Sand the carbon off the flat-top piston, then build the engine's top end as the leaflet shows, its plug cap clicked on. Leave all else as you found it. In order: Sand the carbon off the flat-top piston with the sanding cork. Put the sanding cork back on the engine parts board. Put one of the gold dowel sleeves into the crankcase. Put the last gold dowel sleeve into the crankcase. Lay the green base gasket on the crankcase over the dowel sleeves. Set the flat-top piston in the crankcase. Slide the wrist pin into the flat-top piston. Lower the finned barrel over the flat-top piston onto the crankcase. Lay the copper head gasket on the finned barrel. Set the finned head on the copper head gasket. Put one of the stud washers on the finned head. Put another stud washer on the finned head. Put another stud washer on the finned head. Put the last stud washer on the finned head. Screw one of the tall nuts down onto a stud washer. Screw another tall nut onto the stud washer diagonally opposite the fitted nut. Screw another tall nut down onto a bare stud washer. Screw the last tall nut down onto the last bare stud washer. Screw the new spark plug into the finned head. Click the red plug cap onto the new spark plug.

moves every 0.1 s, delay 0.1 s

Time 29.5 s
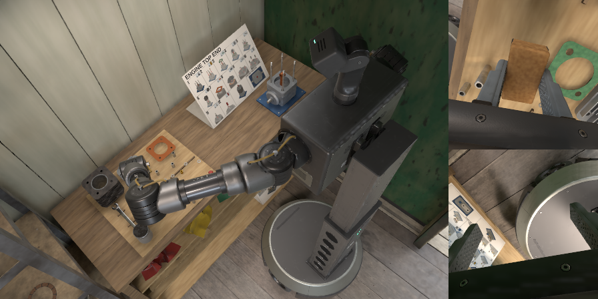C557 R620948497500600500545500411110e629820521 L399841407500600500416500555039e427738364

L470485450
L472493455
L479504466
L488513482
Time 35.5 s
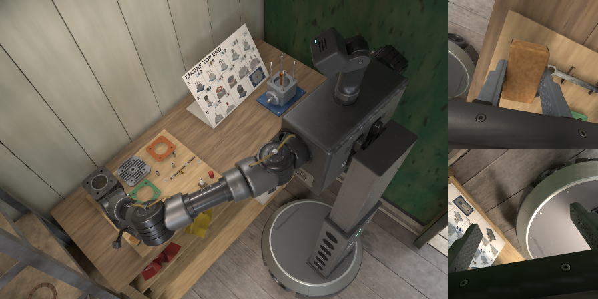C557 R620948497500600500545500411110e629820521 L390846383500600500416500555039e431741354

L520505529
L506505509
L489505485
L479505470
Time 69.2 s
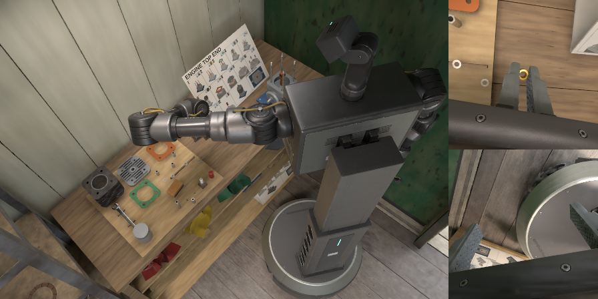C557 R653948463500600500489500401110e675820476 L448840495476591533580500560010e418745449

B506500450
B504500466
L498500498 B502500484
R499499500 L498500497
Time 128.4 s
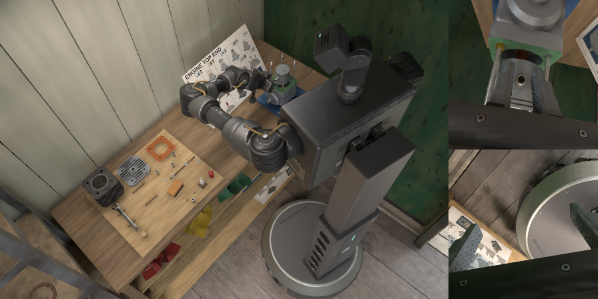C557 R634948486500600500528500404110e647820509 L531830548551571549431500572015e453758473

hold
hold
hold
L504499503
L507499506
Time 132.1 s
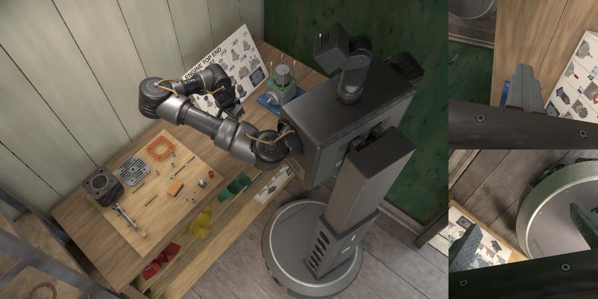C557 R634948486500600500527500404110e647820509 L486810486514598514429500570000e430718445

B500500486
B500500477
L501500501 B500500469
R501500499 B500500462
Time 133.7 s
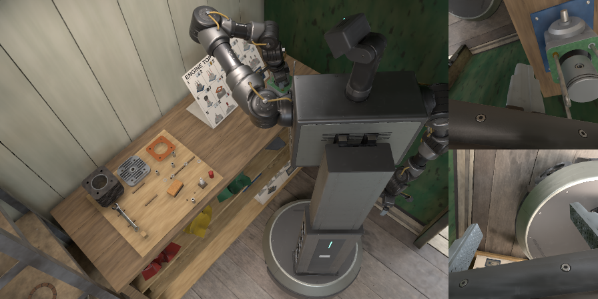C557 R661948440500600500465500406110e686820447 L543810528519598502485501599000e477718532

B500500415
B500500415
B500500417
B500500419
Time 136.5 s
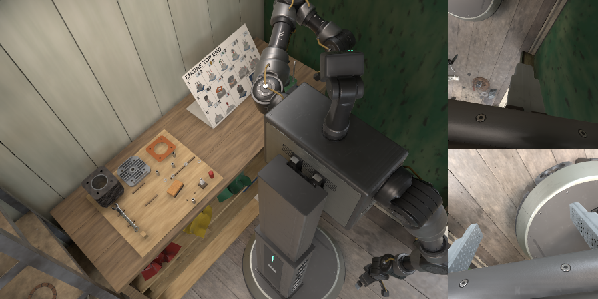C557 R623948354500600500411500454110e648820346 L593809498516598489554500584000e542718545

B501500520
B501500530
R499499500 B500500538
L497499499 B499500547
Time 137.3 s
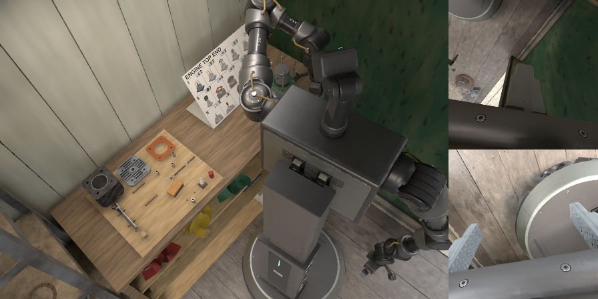C557 R631948371500600500423500437110e657820367 L572810505518598493536500593000e512718541

B500500576
B500500581
R500500501 B500500583
B500500584
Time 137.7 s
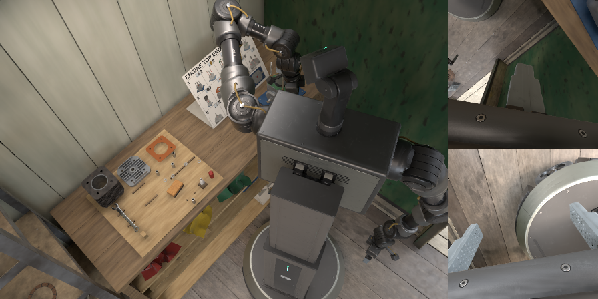C557 R635948392500600500441500419110e660820398 L543810508519598497512500599000e472718525

B500500584
B500500584
B500500581
L500500499 B500500580
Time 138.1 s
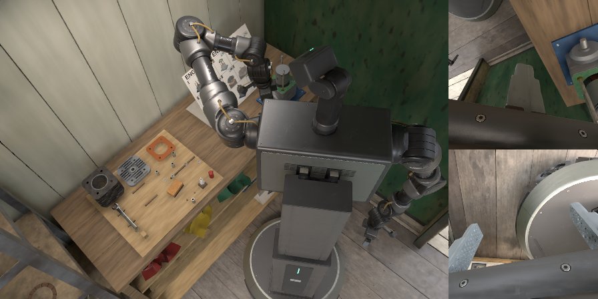C557 R633948410500600500460500408110e658820419 L520810504519598501490500599000e450718508

B500500577
B500500572
R500500499 B500500566
B500500558
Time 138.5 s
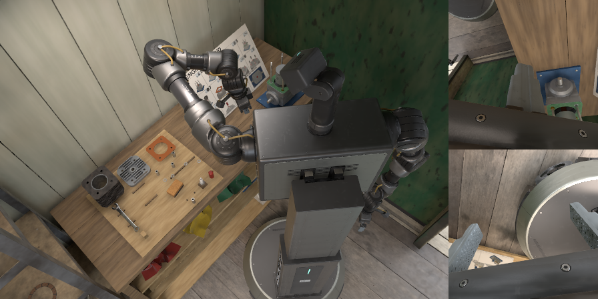C557 R627948431500600500484500401110e647820447 L493810492518598506465500594000e423718477

B500500552
B500500545
L501500501 B500500537
B500500528
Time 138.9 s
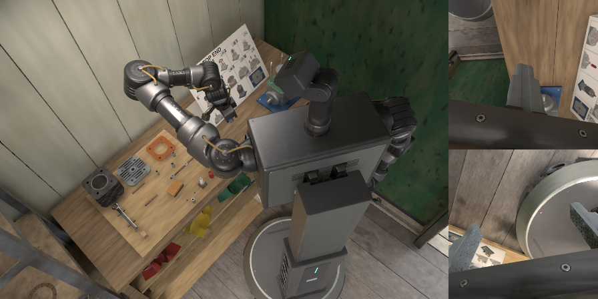C557 R621948442500600500499500400110e639820460 L480810483517598509452500588000e413718459

R501500500 B500500519
L501500500 B500500509
R501500499 L502499500
hold
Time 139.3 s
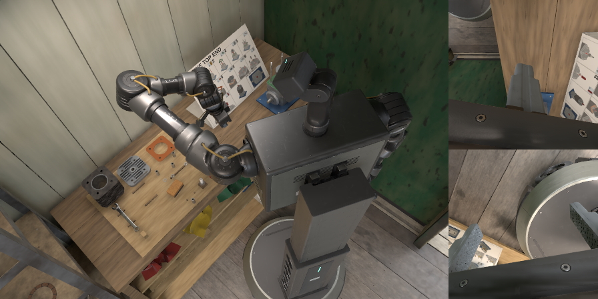C557 R619948445500600500503500400110e637820463 L476810480517598510448500585000e411718454

hold
hold
hold
L495492499500500500532
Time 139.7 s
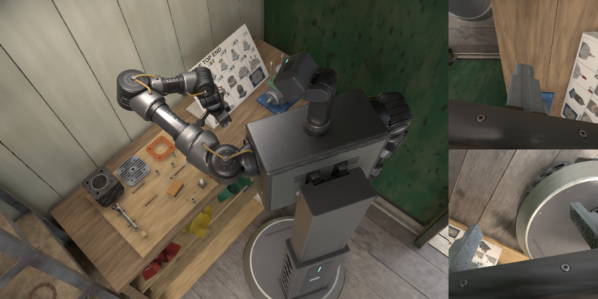C557 R619948445500600500503500400110e637820463 L476810480517598510448500585000e412718454

L487485498
L469487495500500501500
L453497492499500502500
L441507490499500502500
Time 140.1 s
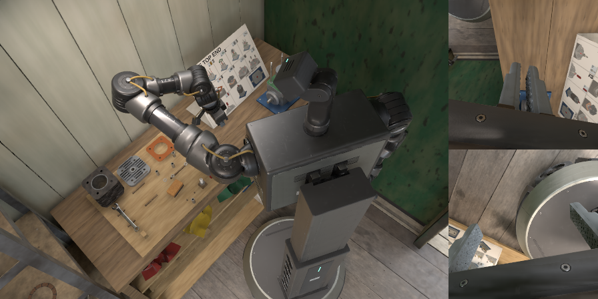C557 R619949445500600500503500400110e637820463 L468806479516598510448500585023e404716444

L438513489499500502500e471511454
L438516488499500502500e475511454
L439515487499500503500
L441514486499500503500
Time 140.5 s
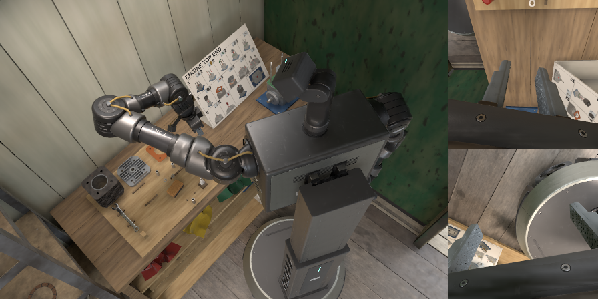C557 R619948445500600500503500400110e637820463 L446810474514599508448500585032e396720429

L440514485499500503500
L439514484498500503500
L438513484498500503500e490509465
L438512483499500503500e493508468
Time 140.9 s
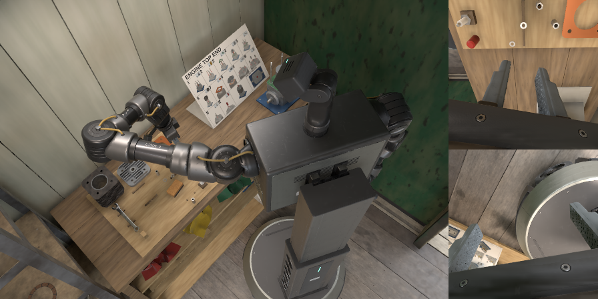C557 R619948445500600500503500400110e637820463 L419817466510599506448501586032e389727408

L439510483499500503500e495506472
L440508481499500503500e497506476
L439506481499500504500
L440505480499500504500
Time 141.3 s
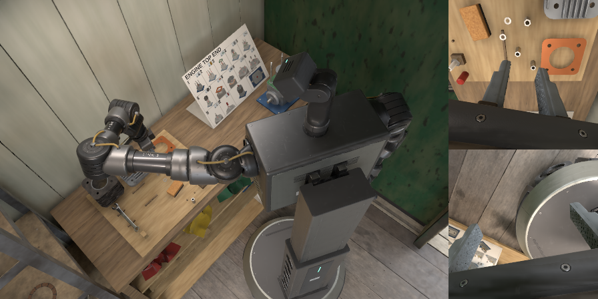C557 R619948445500600500503500400110e638820463 L394821457508600504448500586032e388730397

L439504479499500503500
L439502478499500503500
L440501478499500503500
L441501477499500503500
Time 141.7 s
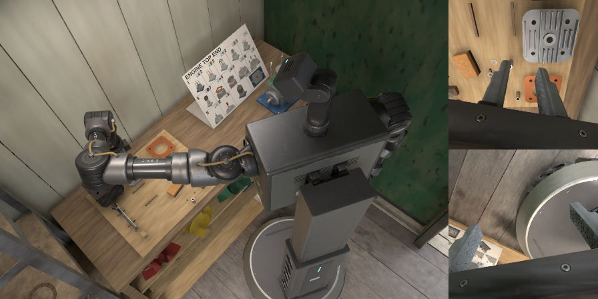C557 R619948445500600500503500400110e638820463 L370822447504600502448500586032e388732392

L443503476499500503500
L450508479499500503500
L459513482499500503500
L474517489
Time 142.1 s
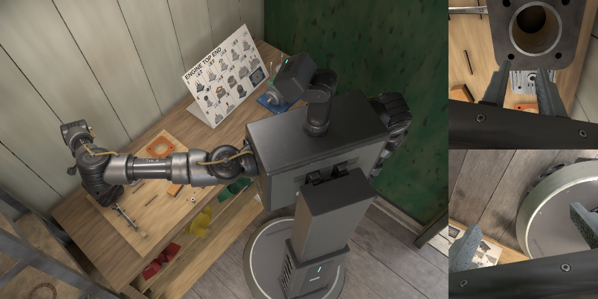C557 R619948445500600500503500400110e638820463 L350824438502600501448500585032e388733395

L488517496e501513508
L497511500e499508504
Le499503501
L500499501500500501500
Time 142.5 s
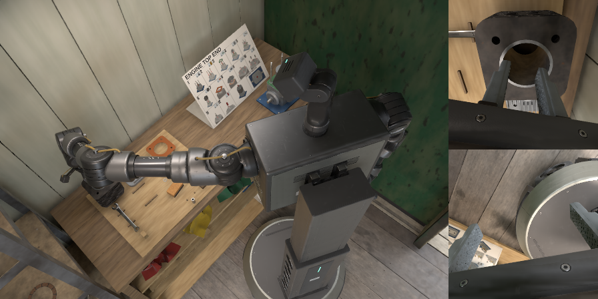C557 R619948445500600500503500400110e637820463 L343830434500600500448500585032e388737398

hold
hold
L500506503
L500512505500501500500
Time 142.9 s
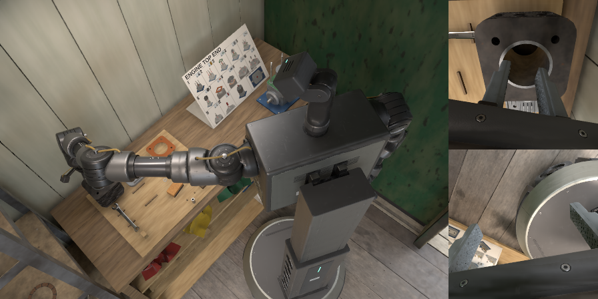C557 R619948445500600500503500400110e637820463 L343830434500600500448500585032e388737398

L500516504
L500517502
L500514500
L500510500
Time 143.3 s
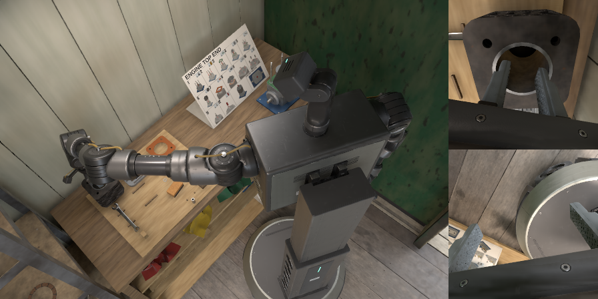C557 R619948445500600500503500400110e637820463 L343837436500600500449500586032e388740402

L500505500
hold
L501500500
hold
hold
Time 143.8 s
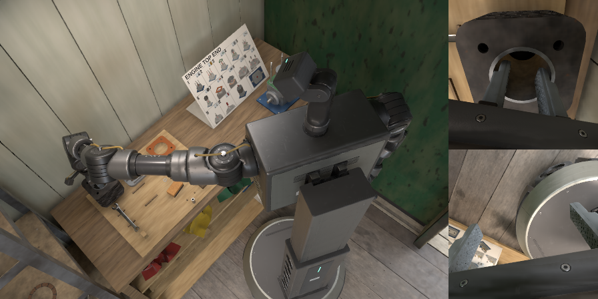C557 R619948445500600500503500400110e637820463 L343839436500600500449500586032e388741402

L500500500500500500538
L500501500
hold
hold
hold
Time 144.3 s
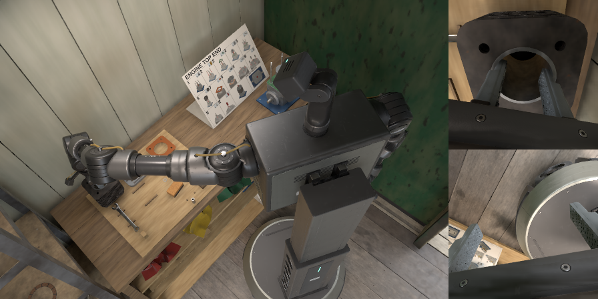C557 R619948445500600500503500400110e637820463 L343839435500600500449500586041e388741402

L500498500
L500489501
L503477503500502500500
L514464512500504500500
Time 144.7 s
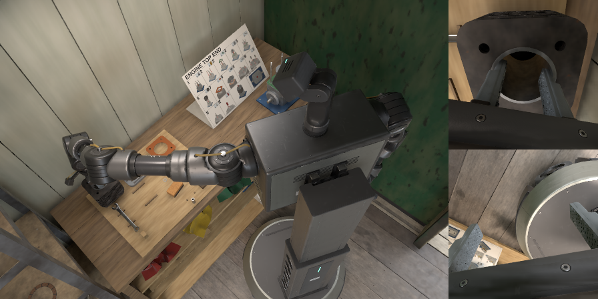C557 R619948445500600500503500400110e637820463 L343838435500600500449500586041e388740401

L530458521500507500500
L542462528501509500500
L548469530501510500500
L549475530501511500500
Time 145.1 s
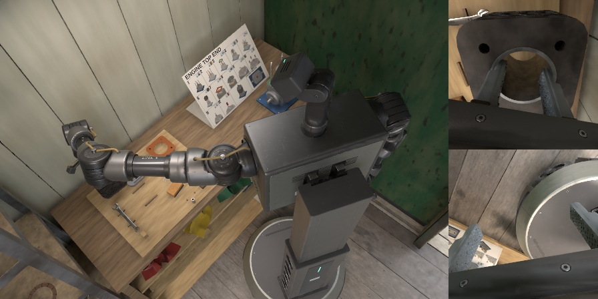C557 R619948445500600500503500400110e637820463 L354826444500600499458501591041e388734398

L548476528501511500500
L549474526501511500500e502487508
L551471525501512500500
L552469524501512500500e503483514
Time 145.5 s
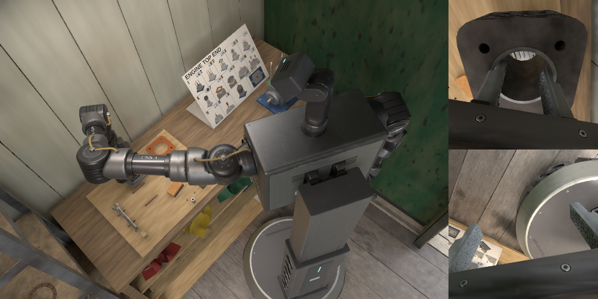C557 R619948445500600500503500400110e637820463 L370820455500600500471500596041e388732400

L551468522500512499500e504479516
L550466521500512499500e506473519
L548465519500512500500e507473519
L548463518501512500500e510469521
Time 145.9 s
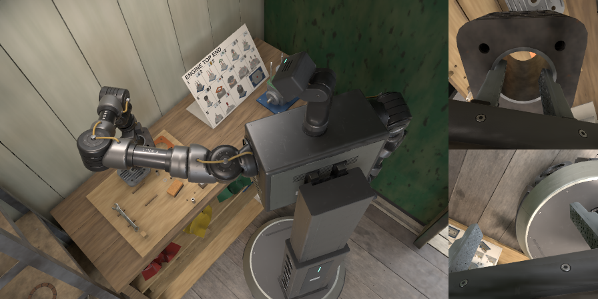C557 R619948445500600500503500400110e637820463 L392809465500600500490500599041e390721409

L548462516500512500500e511469521
L549460515500512500500e514466522
L548459515500511500500e517464523
L546459514501511500500e518466521
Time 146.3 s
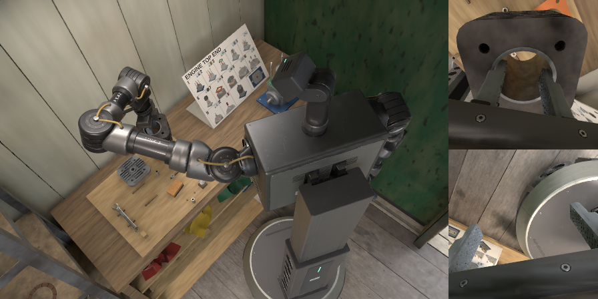C557 R619948445500600500503500400110e637820463 L410796473500600500506500600041e395709418

L546458513501510500500e521463519
L543460510501509500500e523462517
L540463508500508500500e522466515
L531473506500506500500
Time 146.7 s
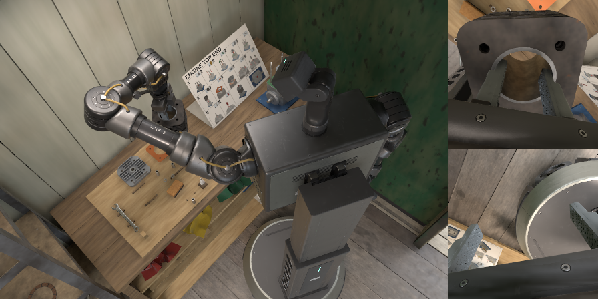C557 R619948445500600500503500400110e637820463 L427782478500600500520500598041e403696426

L522482504501504500500
L511490502
hold
hold
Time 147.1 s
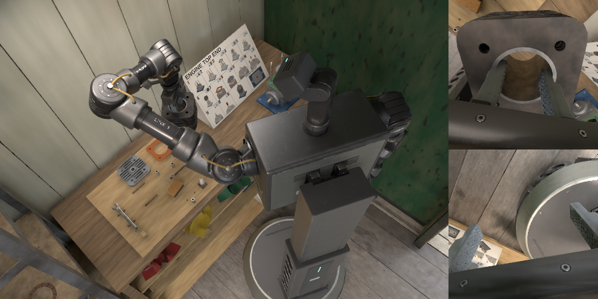C557 R619948445500600500503500400110e637820463 L435778480500600500524500597041e405693428

hold
hold
hold
hold
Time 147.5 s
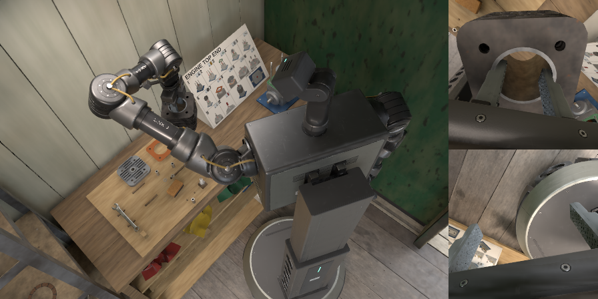C557 R619948445500600500503500400110e637820463 L435778480500600500524500597041e405693428

hold
hold
hold
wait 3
B500500499
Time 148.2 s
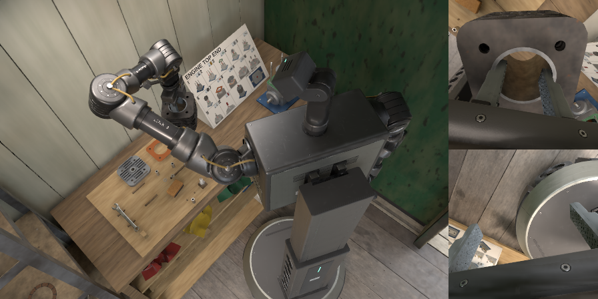C557 R619948445500600500503500400110e637820463 L435778481500600500524500597041e405693428

B500500497
B500500494
B500500491
B500500488
